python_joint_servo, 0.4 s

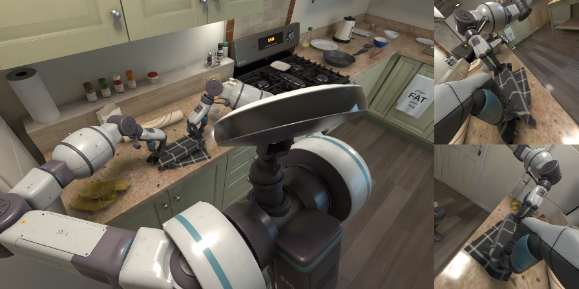R joints 77 48 -49 100 97 -82 -49, 666 -180 1005, 0 0 -100, -3 100 0, 0, tips 21 46 153, 30 62 155, 6 60 152. L joints 106 45 -92 104 102 -51 -30, 666 41 997, 1 -1 -100, -12 99 -1, 0, tips 22 -50 154, 32 -66 155, 5 -60 153. Torso joints 489. Base. Camera -66 287 1796, 55 -45 -71, -60 -80 4
right.servo_j([1.336, 0.841, -0.860, 1.753, 1.699, -1.427, -0.853])
right.gripper.move(0.000)
right.move_thumb(0.021, 0.046, 0.153)
right.move_index(0.030, 0.062, 0.155)
right.move_middle(0.006, 0.060, 0.152)
left.servo_j([1.851, 0.782, -1.603, 1.823, 1.780, -0.893, -0.529])
left.gripper.move(0.000)
left.move_thumb(0.022, -0.050, 0.154)
left.move_index(0.032, -0.066, 0.155)
left.move_middle(0.005, -0.060, 0.153)
torso.move(0.489)
base.move(0.000, 0.000, 0.000)

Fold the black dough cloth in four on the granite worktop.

right.servo_j([1.335, 0.839, -0.860, 1.737, 1.695, -1.427, -0.868])
right.move_thumb(0.026, 0.081, 0.137)
right.move_index(0.028, 0.038, 0.143)
right.move_middle(0.007, 0.054, 0.148)
left.servo_j([1.861, 0.765, -1.585, 1.765, 1.848, -0.948, -0.629])
left.move_thumb(0.026, -0.088, 0.136)
left.move_index(0.028, -0.041, 0.144)
left.move_middle(0.007, -0.051, 0.148)
torso.move(0.488)
